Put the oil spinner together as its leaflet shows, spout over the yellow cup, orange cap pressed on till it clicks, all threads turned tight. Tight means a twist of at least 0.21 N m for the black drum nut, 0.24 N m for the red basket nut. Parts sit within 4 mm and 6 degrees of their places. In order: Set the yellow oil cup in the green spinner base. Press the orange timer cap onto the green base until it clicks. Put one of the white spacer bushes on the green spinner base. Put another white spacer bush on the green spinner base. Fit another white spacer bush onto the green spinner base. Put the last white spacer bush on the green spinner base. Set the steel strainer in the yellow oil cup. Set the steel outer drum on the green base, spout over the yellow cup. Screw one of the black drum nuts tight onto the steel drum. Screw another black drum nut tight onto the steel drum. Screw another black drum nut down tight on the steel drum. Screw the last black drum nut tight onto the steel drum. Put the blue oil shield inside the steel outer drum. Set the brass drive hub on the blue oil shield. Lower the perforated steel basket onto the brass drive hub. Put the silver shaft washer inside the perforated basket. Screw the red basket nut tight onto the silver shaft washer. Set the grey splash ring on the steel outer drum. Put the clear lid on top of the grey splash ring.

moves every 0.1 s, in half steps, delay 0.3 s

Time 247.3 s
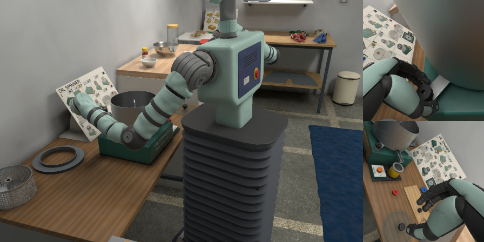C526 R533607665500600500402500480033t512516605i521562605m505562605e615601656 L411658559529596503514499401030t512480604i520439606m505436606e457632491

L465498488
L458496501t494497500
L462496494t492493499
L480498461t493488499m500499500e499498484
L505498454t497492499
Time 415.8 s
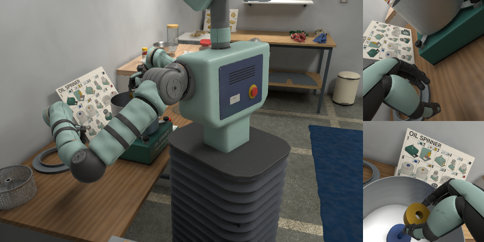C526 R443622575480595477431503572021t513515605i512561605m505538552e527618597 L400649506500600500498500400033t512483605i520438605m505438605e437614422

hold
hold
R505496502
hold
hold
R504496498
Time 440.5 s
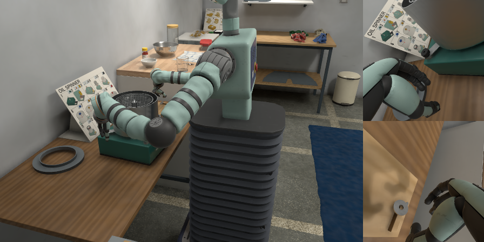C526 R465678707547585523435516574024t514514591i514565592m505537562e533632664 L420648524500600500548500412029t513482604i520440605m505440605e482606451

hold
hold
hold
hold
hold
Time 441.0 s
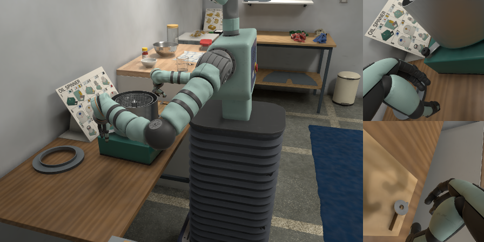C526 R465677706547585523435515575024t514514591i514565592m505537562e532631664 L420648523500600501548501412029t513482604i520440605m505440605e482606451

E494501
E473503
E441507
E411510
E393512
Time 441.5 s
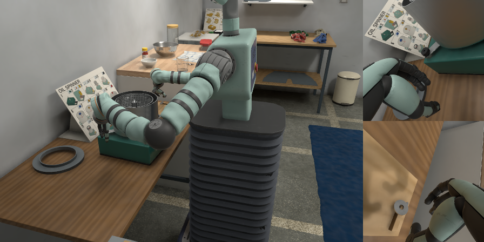C526 R465677706547585523435515575024t514514591i514565592m505537562e533631664 L420648523500600501548501412029t513482604i520440605m505440605e482606451

E396512
E417510
hold
hold
hold
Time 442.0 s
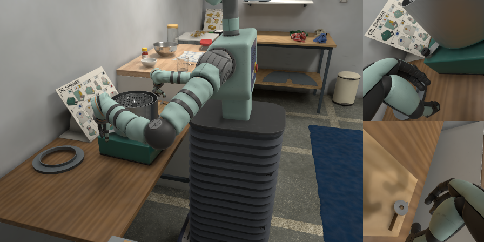C526 R465677706547585523435515575024t514514591i514565592m505537562e533631664 L420648523500600501548501412029t513482604i520440605m505440605e482606451

hold
hold
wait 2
R502502499503508501500
R502508499507516501500
R502514499510522501500
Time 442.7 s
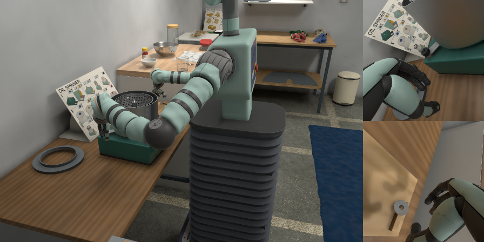C526 R465677706547585523435515575024t514514591i514565592m505537562e533631664 L420648523500600501548501412029t513482604i520440605m505440605e482606451

R502516499513526502500
R502516499514526501500
R502516499513524502500
R502516499510520501500
R502518499504512500500
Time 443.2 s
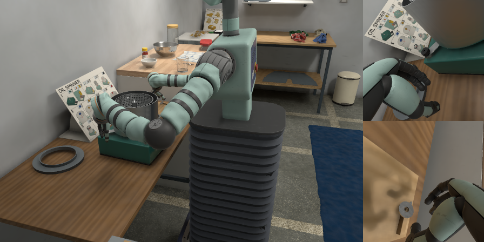C526 R465681706551584521450508586024t514514591i514565592m505537562e528632660 L420648523500600501548500412029t513482604i520440605m505440605e482606451

R502520499503506501500
R503522501
R503518501
R502512499
R502506499
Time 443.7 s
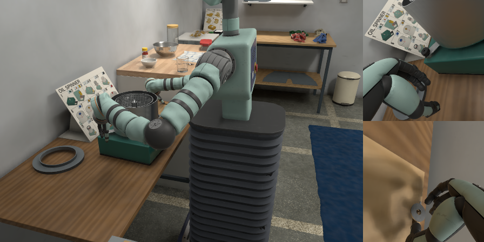C526 R465687706553582520463502593024t514514591i514565592m505537562e521631656 L420648523500600501548501412029t513482604i520440605m505440605e482606451

hold
hold
R502500499
R502496499
R503492501
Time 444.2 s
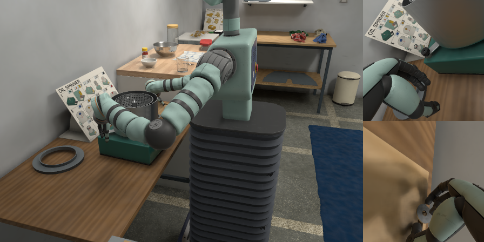C526 R465689706553583520463501593024t513514591i513565591m505537562e520630656 L420648523500600501548501412029t513482604i520440605m505440605e482606451

R503490501
R504490498
hold
hold
R501498502t500503500i500497500
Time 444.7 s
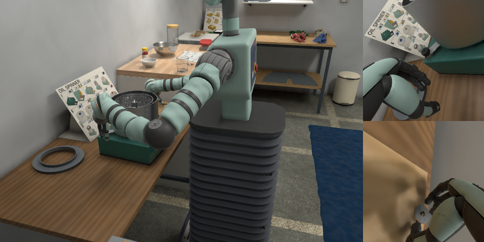C526 R465688706553583520462502593024t513514591i514565592m505537562e521630656 L420648523500600501548500412029t513482604i520440605m505440605e482606451

Rt500505500i500495500
Ri500495500
Ri501495500
Ri501495500
Rt501502500i501495500
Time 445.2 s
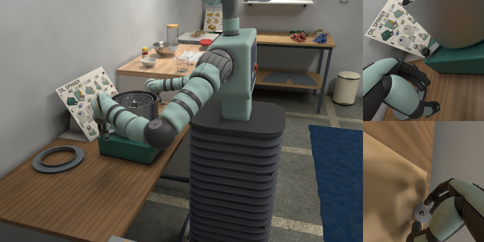C526 R465688706553583520462502593021t513516591i514562592m505537562e521630656 L420648523500600501548501412029t513482604i520440605m505440605e482606451

Rt501503500i500495500
Rt501503500i500497500
Rt500500499i500499499
Rt500501498i501497498m500500498
Rm500500497
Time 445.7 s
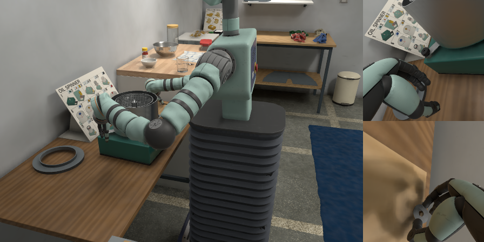C526 R465688706553583520462502593013t514520591i514555592m505537562e521630656 L420648523500600501548501412029t513482604i520440605m505440605e482606451

Rt500503499i500497499
Rm500500497
hold
Rm500500497
R503494501500498500500
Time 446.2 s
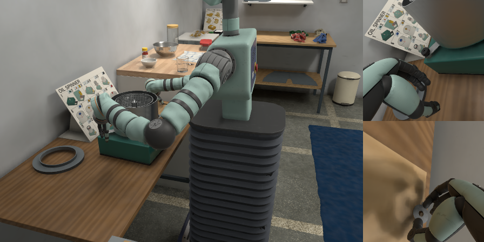C526 R465688706553583520462502593012t514521590i515555591m505537559e521630656 L420648523500600501548501412029t513482604i520440605m505440605e482606451

R503478501498490501500
R504456498497482504500
R505434497498474505500
R505418497497468506500e556506531
R505412497497464506500e552498536
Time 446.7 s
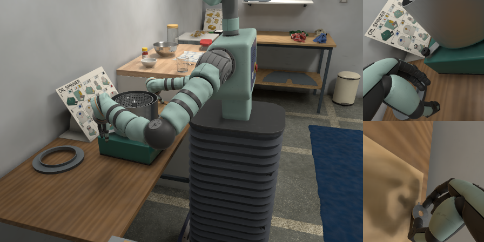C526 R465685706551583522457503590011t514522591i515555591m505537556e523631657 L420648523500600501548501412029t513482604i520440605m505440605e482606451

R503412494496464505500e543494533
R501410490494464506500
R501410486494464506500
R502414478495464503500
R500416470495464503500
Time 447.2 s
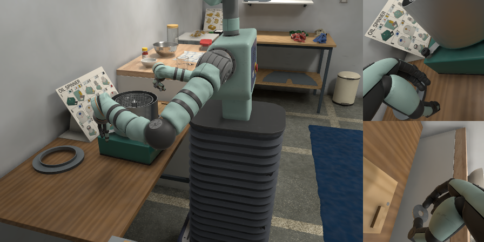C526 R465662705537587533431502572011t514522590i515555591m505537556e538633664 L420648523500600501548501412029t513482604i520440605m505440605e482607451

R497418465493464504500e505484518
R496420459492464502500
R497424454492464502500
R496430447492464502500
R493434442492462502500
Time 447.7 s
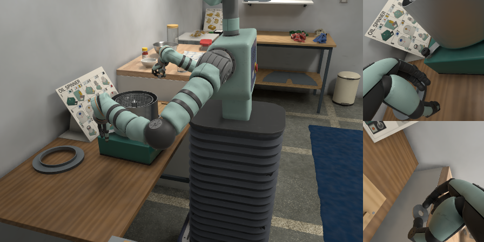C526 R464640697520590539410501544011t514522590i515555591m505537556e543630670 L420648523500600501548501412029t513482604i520440605m505440605e482606451

R493438438492462502500
R492442431491464500500
R491448430491464500500
R490454428491464500500
R491456425490464499500
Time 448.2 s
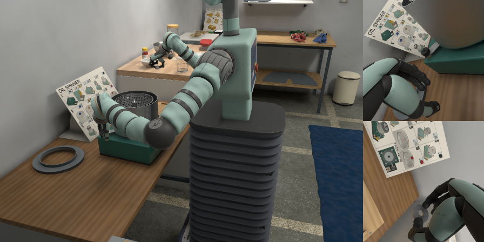C526 R462622681505593537400501510011t514522590i515555591m505537556e539627672 L420648523500600501548500412029t513482604i520440605m505440605e482606451

R492460422490462499500
R490464423490462499500
R489468422492464498500e460478497
R490470419492464498500e456482490
R489472417492462498500e454482487
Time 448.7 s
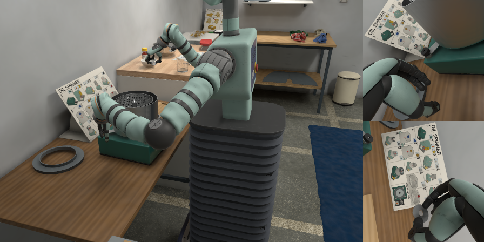C526 R459612662494595531402501478011t514522590i515555591m505537556e531621674 L420648523500600501548500412029t513482604i520440605m505440605e482606451

R489476417491462496500e454484482
R489480417491462496500e452486476
R488482415491462496500e450490468
R486484416493464495500e450490464
R487486418493464495500e452490458
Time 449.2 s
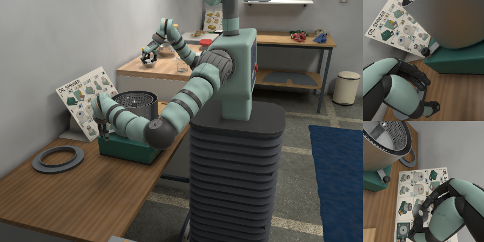C526 R454605638488597521418502443011t514522590i515554591m505537556e519615672 L420648523500600501548500412029t513482604i520440605m505440605e482606451

R487488418493462495500e453492453
R486490416494464497500e454494450
R486494416495464496500e456494444
R487496418494464494500e458494441
R489500417494464494500e463494436
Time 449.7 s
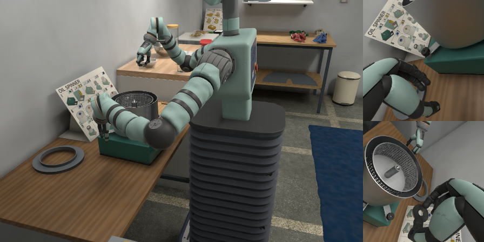C526 R451602616487599511440501420011t514522590i515554591m505537556e506612662 L420648523500600501548500412029t513482604i520440605m505440605e482606451

R489506417497464495500e466496434
R488514420497464495500
R488524424496464493500e476492449
R491540434497464495500e484488470
R492556448497464495500e490490482
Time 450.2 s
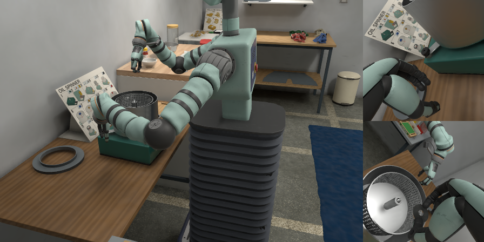C526 R446603590492600503475501403011t514522590i515554591m505537556e494609645 L420648523500600501548500412029t513482604i520440605m505440605e482606451

R495568471499464494500e495496491
R499574489499466494500e501502497
R502564499500472496500e500502500
R501546502499480498500e498498501
R502524504499490498500e500498500
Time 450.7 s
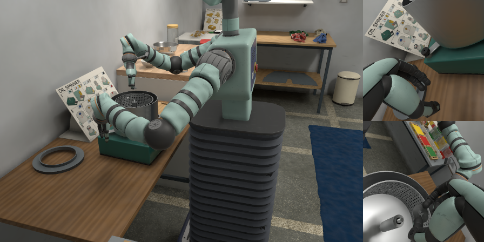C526 R443618575498600500511500401011t514522590i515554591m505537556e490607637 L420648523500600501548501412029t513482604i520440605m505440605e482606451

R504504503e500498500
hold
hold
hold
hold
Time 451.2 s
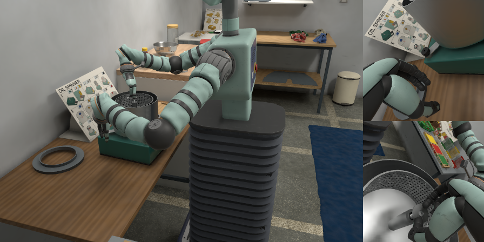C526 R443627575501600500523500403011t514522590i515554591m505537556e490607638 L420648523500600501548501412029t513482604i520440605m505440605e482606451

hold
R502496504
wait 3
R504500498504500495500
R504502498509500488500
R502502499509500488500
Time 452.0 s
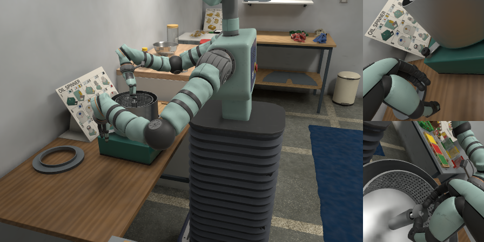C526 R443627576501600500523500403011t514522590i515554591m505537556e490607638 L420648523500600501548501412029t513482604i520440605m505440605e482606451

R502502499509500491500
R503504501504500495500
R504510503
R504512503
R503510501
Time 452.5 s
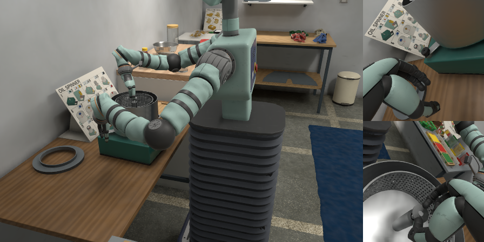C526 R443628575509599506523504403011t514522590i515554591m505537556e488603635 L420648523500600501548501412029t513482604i520440605m505440605e482606451

R504510500
R503510501
R503506501
hold
hold
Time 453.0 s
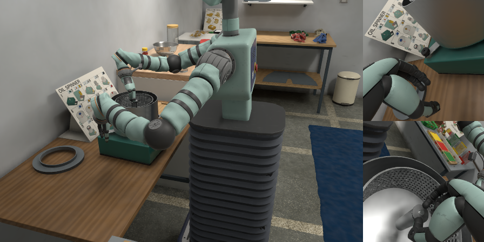C526 R443632575510599507523504403011t514522590i515554591m505537556e488605635 L420648523500600501548501412029t513482604i520440605m505440605e482606451

hold
Ri500499500
Rt500500501i500499500
Rt500499500i500501500
Rt500498500i500502500
Rt500497500i500503500
Rt499496500i499504501
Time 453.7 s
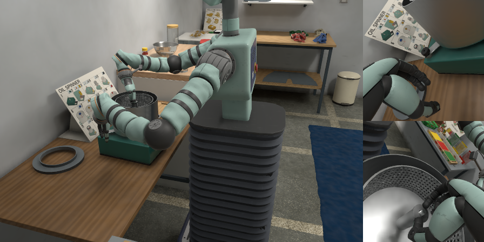C526 R443633575510599507523504403011t514522590i515554591m505537556e489605634 L420648523500600501548501412029t513482604i520440605m505440605e482606451

Rt499495500i498509501m500500502
Ri499507501m500500504
Rm500500505
Ri500501500m500500504
hold
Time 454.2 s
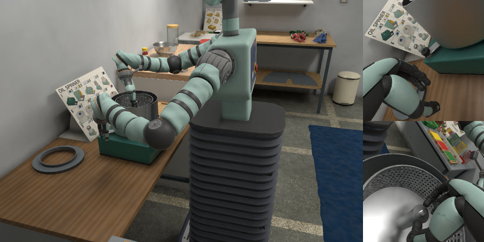C526 R443633575510599507523504403018t514517590i514559591m505537556e489605635 L420648523500600501548501412029t513482604i520440605m505440605e482606451

hold
Rt500500501i500501502m500500501
Rt501496506i500506508m499501510
Rt501487513i501516513m499512530
Rt500479512i503522510m499531539
Rt501479506i506517504m501548531
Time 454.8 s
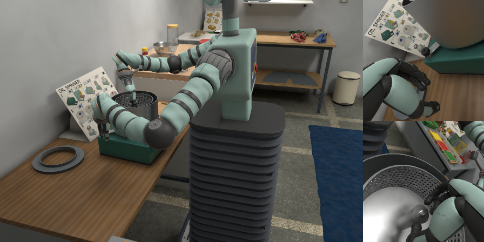C526 R443633575510599507523505403023t513515591i514564593m505537563e489605635 L420648523500600501548501412029t513482604i520440605m505440605e482606451

Rt499487500i503506500m501544517
Ri504502500
Rm501532502
Rt499499500m500510499
Rm500502500
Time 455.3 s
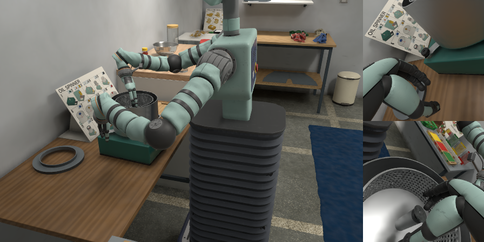C526 R443631575509599506523504403071t514492604i518588605m505563602e488604635 L421648523500600501548501412029t513482604i520440605m505440605e482606451

hold
Ri500502499
R503484505t500510501i500495500m500493500
R504460507t500511501i500489500m500488500
R513442523t500512501m500488500
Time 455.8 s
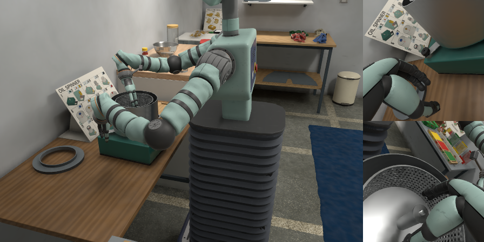C526 R443633575510599507523505403081t513490603i520587605m505591605e489605635 L420648523500600501548501412029t513482604i520440605m505440605e482606451

R524434548t500512500i500494499m500488500
R538444573t500511500i500493499m500488500
R545466590t500501500i500499500m500499500
R548486599498500501500t500504500i500496500m500498500e544508581
R551500600499500503500i500497500m500496500e555518579
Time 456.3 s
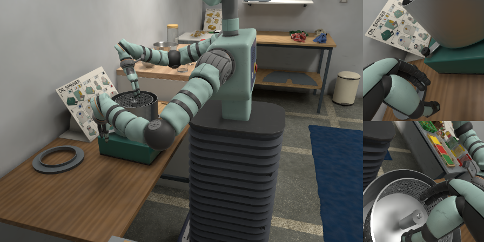C526 R447621582509599507523505403057t513506605i520575606m505575605e488600642 L420648523500600501548501412029t513482604i520440605m505440605e482606451

R550514598499498503500t500503500i500496500m500495500e562520575
R548526595499498503500i500499500m500499500e569522567
R546538591499500503500t500505500i500497500m500498500e575528557
R545550590499500503500t500501500i500499500m500499500e576534547
R542560584499498503500t500505499i500497499m500496499e577538535
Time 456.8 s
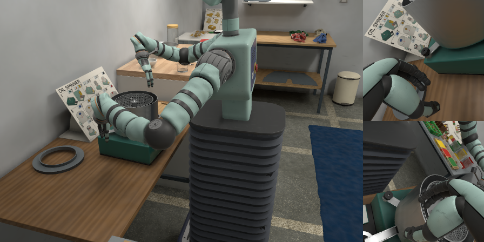C526 R459620609505600505523504403046t513511605i520569606m505568605e502603665 L420648523500600501548501412029t513482604i520440605m505440605e482607451

R539566579499498503500t500499500i500499500m500499500e575540525
R538574573499500503500t500498500
R534582566500500504500
R531588556m500501500
R525592546501500502500e547550477
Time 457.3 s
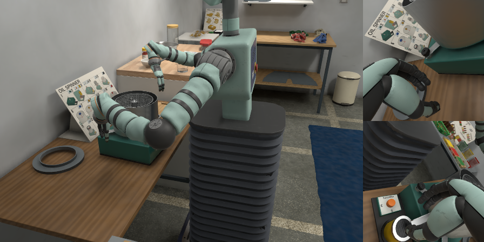C526 R470636632501600504523503403040t513514604i520567605m505566605e523612677 L420648523500600501548501412029t513482604i520440605m505440605e482606451

R519598535e535554465
R514602525e525550459
R509590513e514542458
R506570506e505534463
R504544500
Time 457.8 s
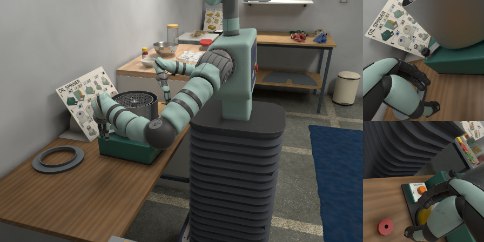C526 R476662645499600503523503403043t513512605i520567605m505567605e539626673 L420648523500600501548501412029t513482604i520440605m505440605e482606451

hold
R502500499
hold
hold
hold
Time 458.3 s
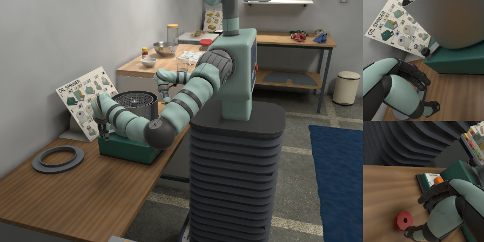C526 R477676646499600503523503403043t513512605i520567605m505567605e541633665 L420648523500600501548501412029t513482604i520440605m505440605e482607451

hold
R500498500
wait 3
R502514499
R504530498
R504532498
R502530499t500503500i500497500m500497500
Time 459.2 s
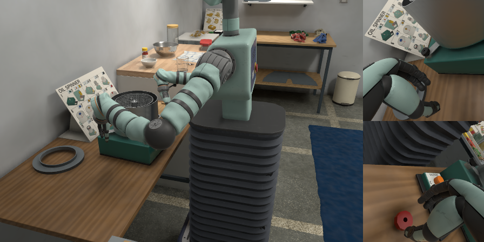C526 R477676646499600504523504403043t513512605i520567605m505567605e541633665 L420648523500600501548501412029t513482604i520440605m505440605e482607451

R502528499t500505500i500495500m500495500
R502524499500500500500t500505500i500495500m500495500
R503512501t500505500i500495500m500495500
Rt500504500i500494500m500495500
Rt500504500i500494500m500495500
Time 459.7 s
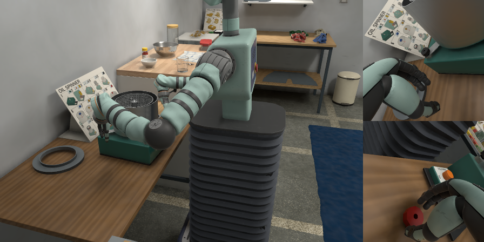C526 R477685646500600503523503403038t513514605i520564606m505565605e541636661 L420648523500600501548501412029t513482604i520440605m505440605e482607451

Rt500499500i500496500m500495500
Rt500503499i500498499m500499499
Rt500508498i499497499m500499499
R502494499t501512498m500498499
R502474499t501515497i499494498m500495498
